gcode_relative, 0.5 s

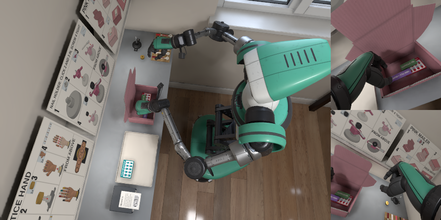R 556 -190 320, 38 10 -92, 93 -5 37, 10, tips 15 29 124, 16 65 125, 6 44 74, -10 40 66, -21 39 59. L 583 16 116, -1 -18 -98, -100 0 1, 20, tips 15 -23 124, 15 -71 126, 7 -44 74, -10 -40 66, -22 -39 59. Base. Camera 439 517 1324, 2 -38 -92, -99 -12 3

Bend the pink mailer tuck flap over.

T1 G91 G1 X52.1 Y76.3 Z9.8 A-3.1 B-1.7 C0.0 S10.7
T2 G91 G1 X1.0 Y40.9 Z-1.6 A-30.9 B-0.4 C0.3 S19.8
